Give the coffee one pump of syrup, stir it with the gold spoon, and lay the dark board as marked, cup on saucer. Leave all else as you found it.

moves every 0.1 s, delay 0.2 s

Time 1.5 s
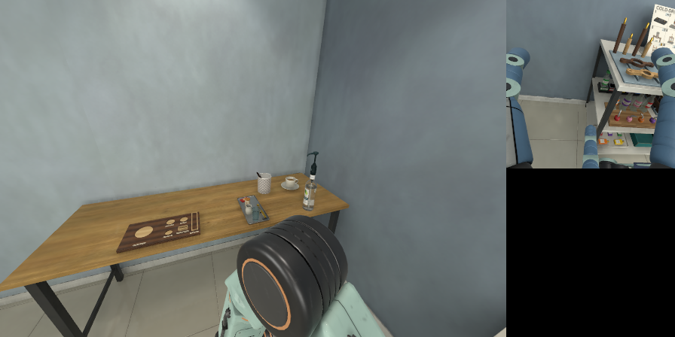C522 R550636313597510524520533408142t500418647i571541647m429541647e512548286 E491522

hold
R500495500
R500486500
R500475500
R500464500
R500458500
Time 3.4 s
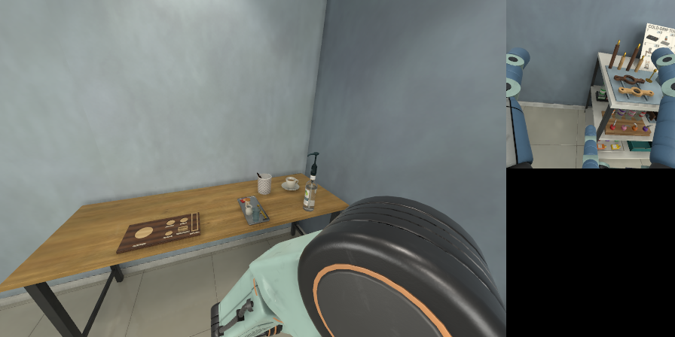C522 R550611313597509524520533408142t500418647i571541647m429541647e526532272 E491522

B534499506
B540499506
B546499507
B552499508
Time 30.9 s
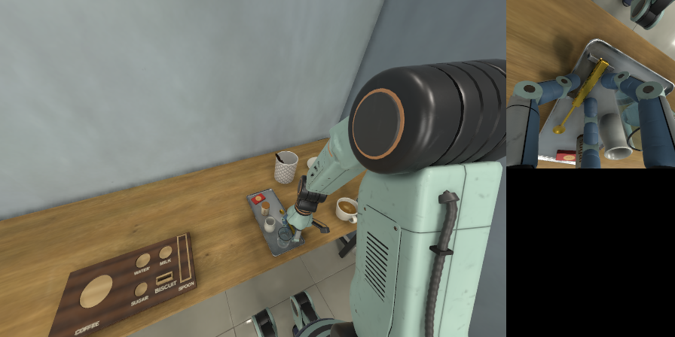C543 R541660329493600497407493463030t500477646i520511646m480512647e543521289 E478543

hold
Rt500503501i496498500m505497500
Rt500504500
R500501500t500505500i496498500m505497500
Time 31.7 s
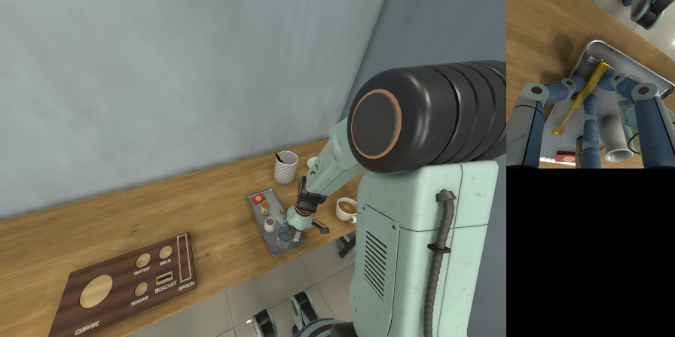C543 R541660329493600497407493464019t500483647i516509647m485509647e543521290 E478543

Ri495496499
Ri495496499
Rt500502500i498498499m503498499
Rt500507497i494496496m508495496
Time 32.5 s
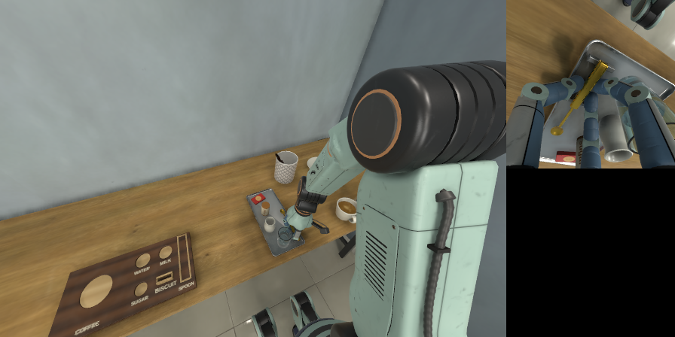C543 R541660329493600497407493464009t500483646i507507645m491507645e543521290 E478543

Rt500511495m505493497
Rm504493497
Ri495490496
hold
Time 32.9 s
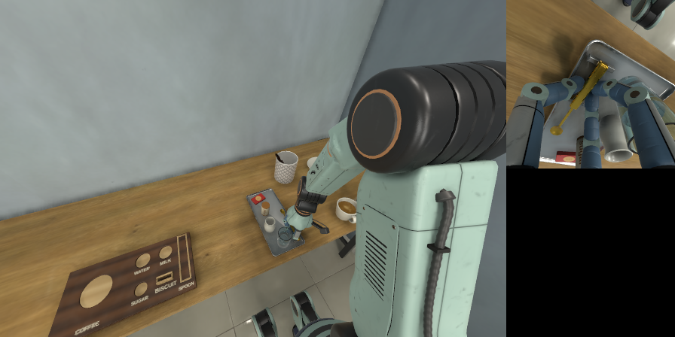C543 R541660329493600497407493464007t500483646i506506645m493506644e543521290 E478543

hold
R500489500i495490495m504492496
R502479501501503500500
R509474503503514501500
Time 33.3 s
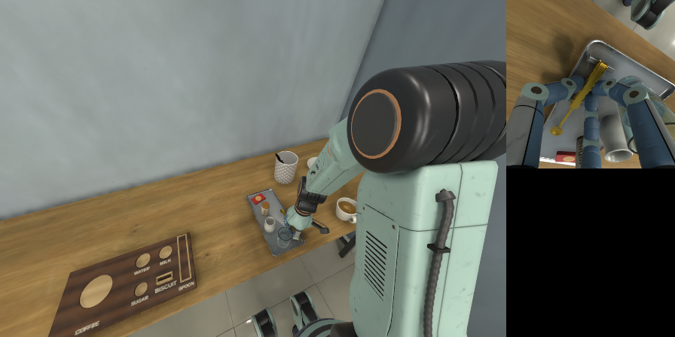C543 R541660329493600497407493464007t500483646i506506645m492506645e543521290 E478543

R517475505505525502500t500513494i497490496m503492497
R523477506506533504500
R525479507506537505500
R525481507506537506500
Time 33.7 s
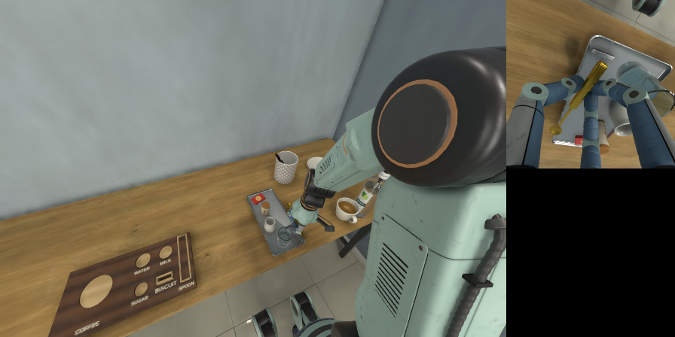C543 R544650330492600503402493482007t500482647i506505645m492505644e545516280 E478543

R525482507506537508500i498489496m502493498
R525482507507537511500
R526482507508537513500
R525482506509535515500t500514493i498490496m501492497
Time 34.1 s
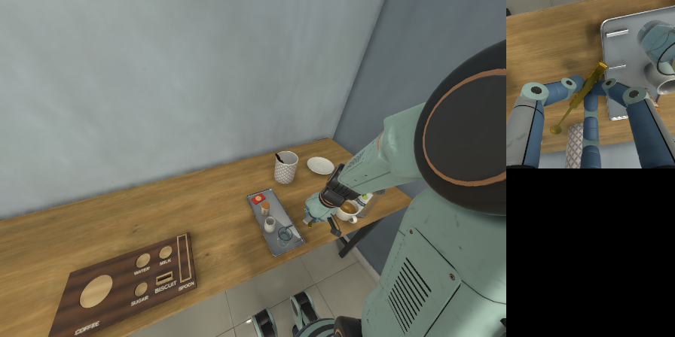C543 R555641334488598518408482536007t500482647i506505645m492505645e546513270 E478543

R524483506510533517500
R523483506511531519500
R523484506511530522500
R523485506512528525500
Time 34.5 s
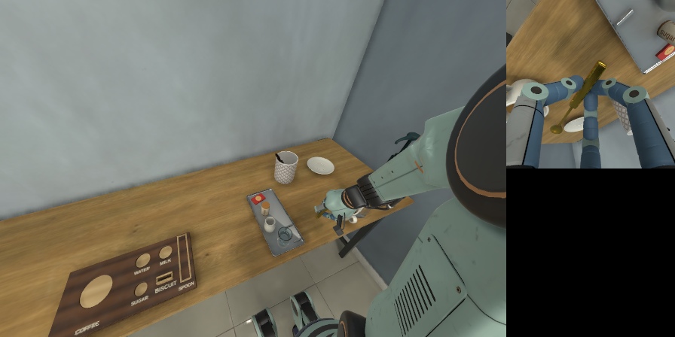C543 R566633337481590539445457572007t500482647i506505645m492505645e547512265 E478543

R522486505513525526500
R522486506514523528500
R520487506514520530500
R520487506514517532500
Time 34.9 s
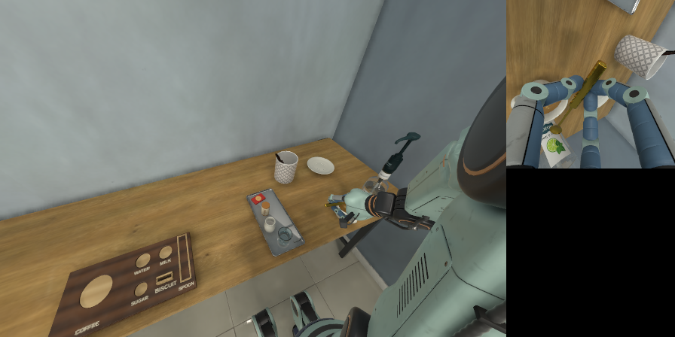C543 R575626341473572564498434575007t500482647i506505645m492505645e551512268 E478543

R520487505514515533500
R519488505513512534500
R518489506513509535500
R518489506513507535500
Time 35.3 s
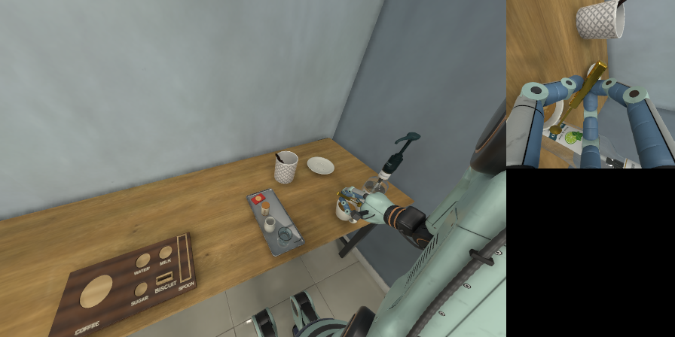C543 R584619344466542584549432554007t500482647i506505645m492505645e566516277 E478543

R516492505511504531500
R509501504508501522500
R504510503504500512500
R500509501502500505500
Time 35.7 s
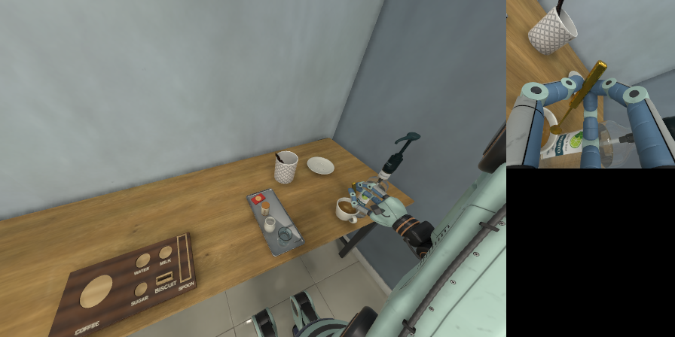C543 R592613346464508593583458536007t500482647i506505645m492505644e586527287 E478543

hold
R499500500
hold
R500501501
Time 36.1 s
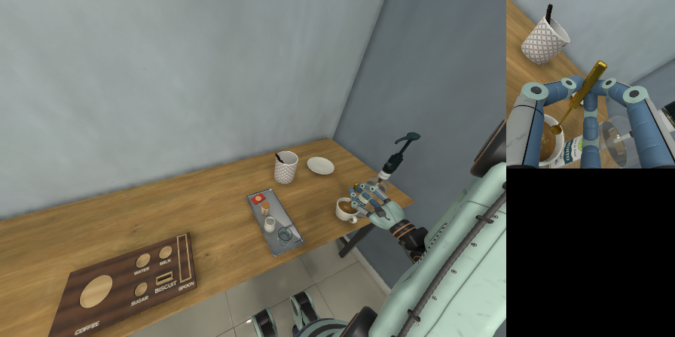C543 R593615347463500593587465534007t500482647i506505645m492505644e592532291 E478543

R502508502
R504516504500500501500
R504525503
R501531502
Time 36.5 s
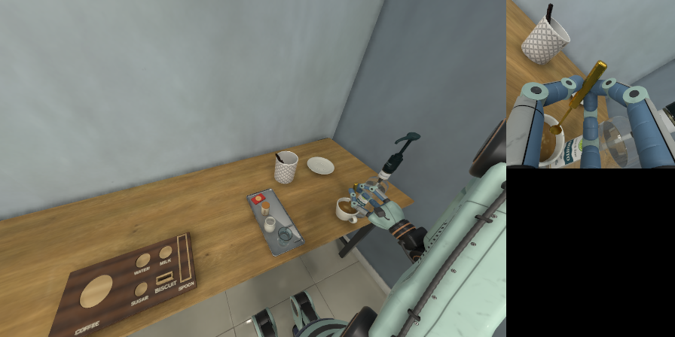C543 R594617347463500593587465535007t500482647i506505645m492505644e593533292 E478543

R499532504
R496528505
R490519502
R486510496
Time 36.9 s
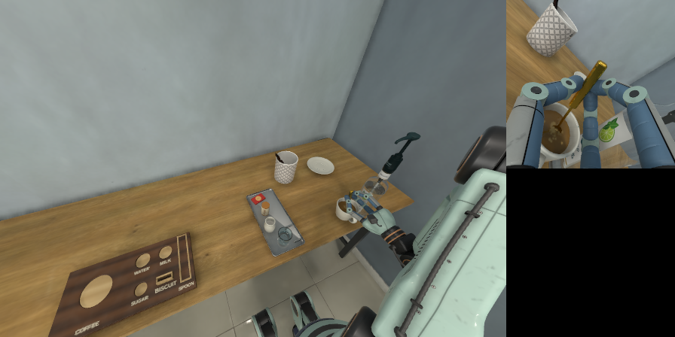C543 R594629349463499593588466534007t500482647i506505645m492505644e601545298 E478543

R492504488
R504501484
R514500487
R519500494
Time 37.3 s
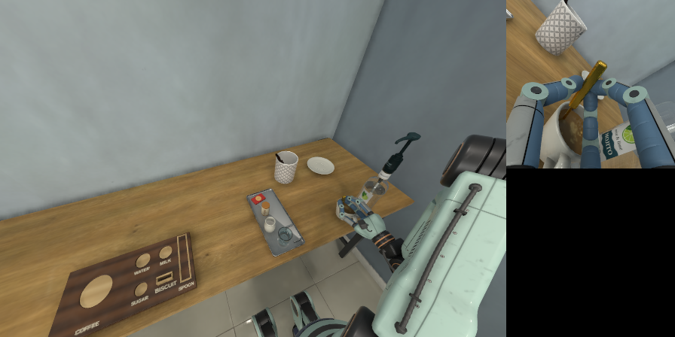C543 R591635347463500593588466534007t500482647i506505645m492505644e604550301 E478543

R518500505
R514500514
R504500519
R495500519
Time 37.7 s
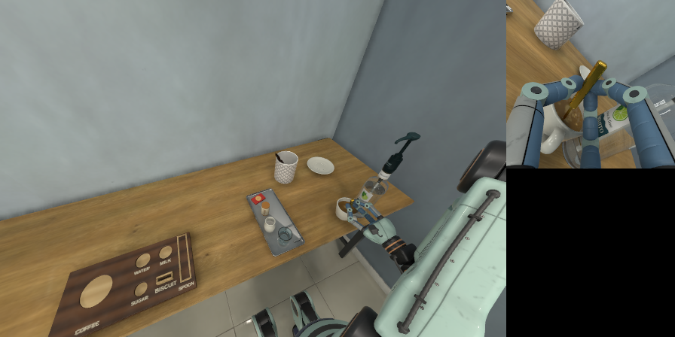C543 R597635345463499593588466534007t500482647i506505645m492505644e608550298 E478543

R486499513
R481500504
R482500495
R487500487
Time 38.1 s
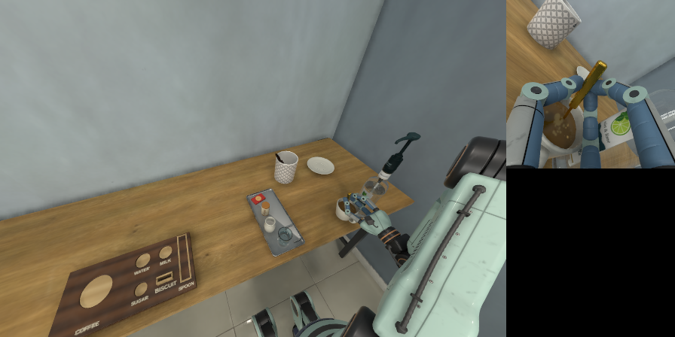C543 R596635352463500593588466535007t500482647i506505645m492505644e604550301 E478543

R495500482
R505500481
R514500486
R519500495
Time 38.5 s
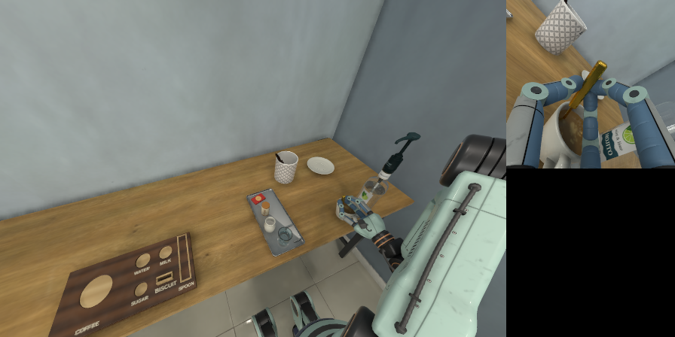C543 R591635347464500593588466534007t500482647i506505645m492505644e603550302 E478543

R518500506
R513500514
R504500518
R495500518
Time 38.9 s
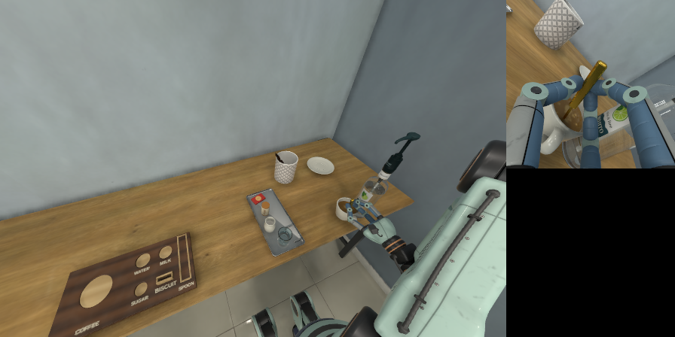C543 R597635345463500593588466534007t500482647i506505645m492505644e607550298 E478543

R487500513
R481500505
R482499495
R487499486
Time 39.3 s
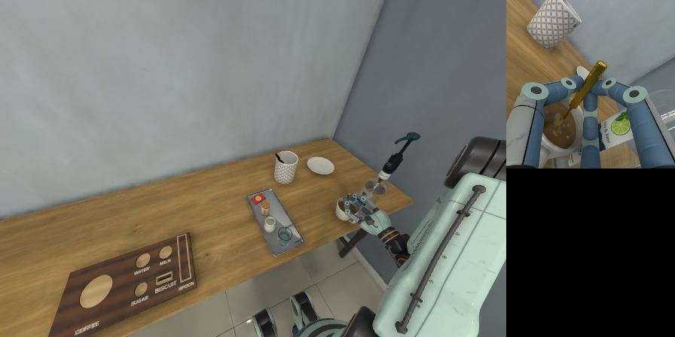C543 R596635352463500593588466535007t500482647i506505645m492505644e604550302 E478543

R496500482
R504500481
R513500487
R519500495
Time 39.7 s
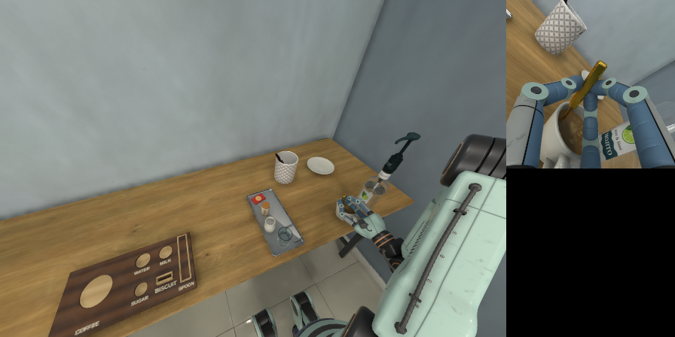C543 R591634347464500593588466534007t500482647i506505645m492505644e603550301 E478543

R518500505
R514500514
R504501518
R495500519
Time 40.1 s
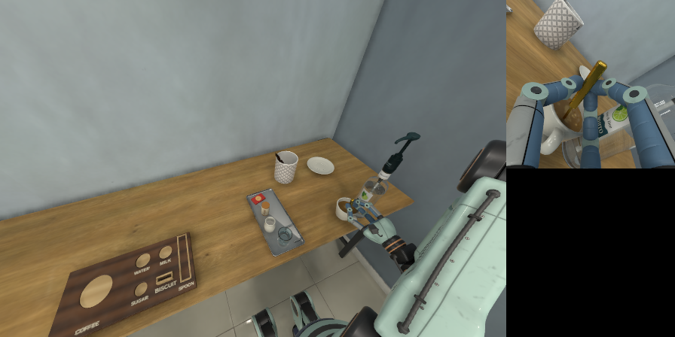C543 R597634345463500593588466534007t500482647i506505645m492505644e607550298 E478543

R486500513
R481500505
R482500495
R487500486
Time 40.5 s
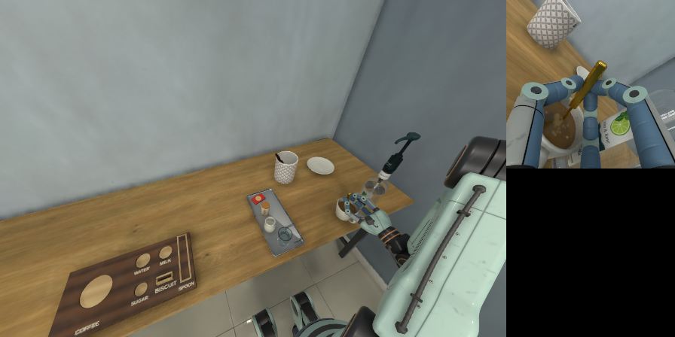C543 R596635352463500593587466535007t500482647i506505645m492505644e604550301 E478543

R495500482
R504500481
R514500487
R519500495
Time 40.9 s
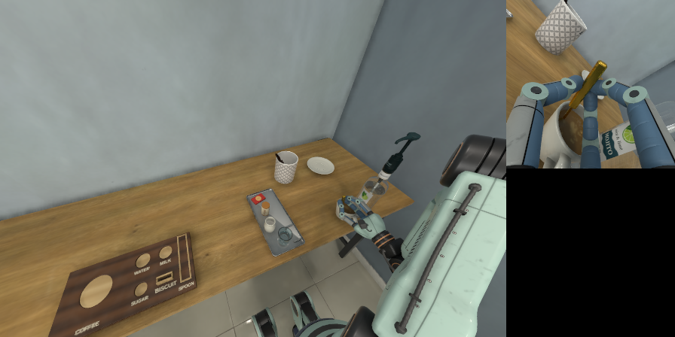C543 R591635347464500593588466534007t500482647i506505645m492505644e603550302 E478543

R518500505
R514500514
R504500519
R495500519
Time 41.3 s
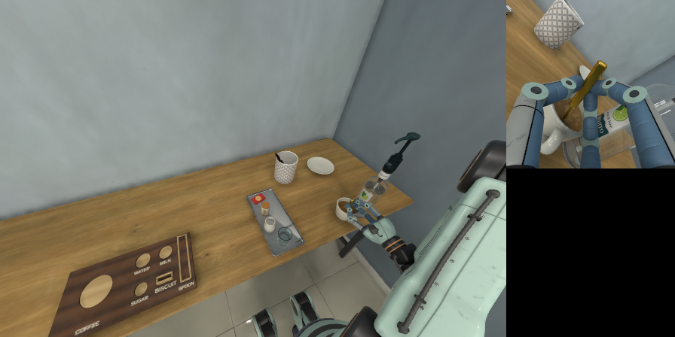C543 R597635345463500593588466534007t500482647i506505645m492505644e608550298 E478543

R486500513
R481500505
R482499494
R486499486
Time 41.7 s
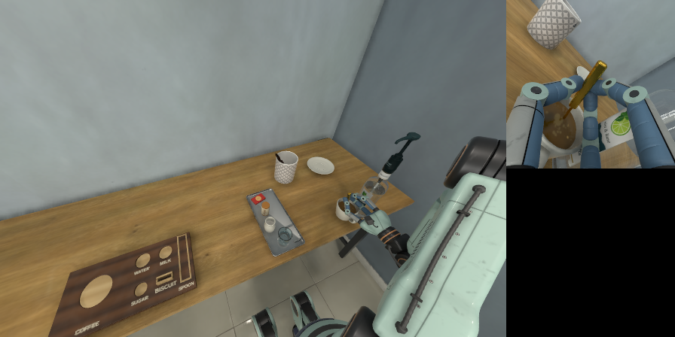C543 R596635352463500593588466535007t500482647i506505645m492505644e604550302 E478543

R496500482
R505500482
R513500490
R516500498
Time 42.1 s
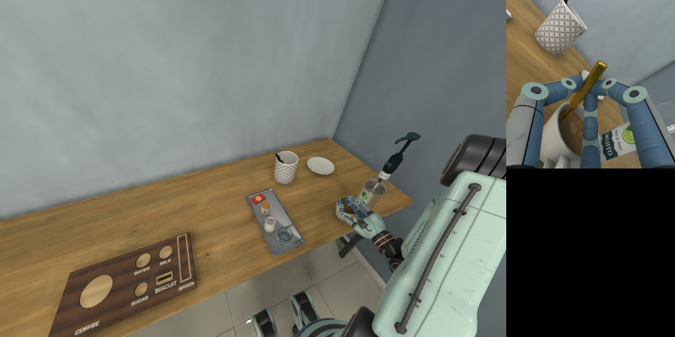C543 R591635347464500593588466534007t500482647i506505645m492505644e603550301 E478543

R511500502
R504500501
hold
hold
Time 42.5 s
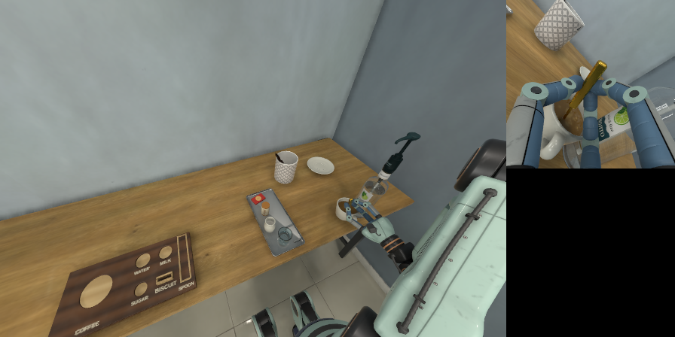C543 R596634345463500593588466534007t500482647i506505645m492505644e607550298 E478543

R507500505
R512500510
R506500515
R495500517
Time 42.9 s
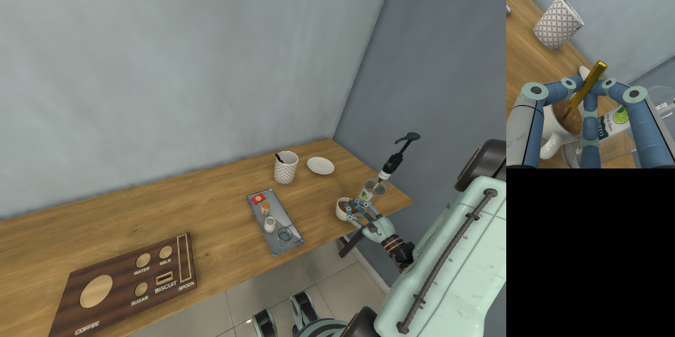C543 R597634346463500593588466534007t500482647i506505645m492505644e607550298 E478543

R486500513
R482500505
R482500495
R486500486
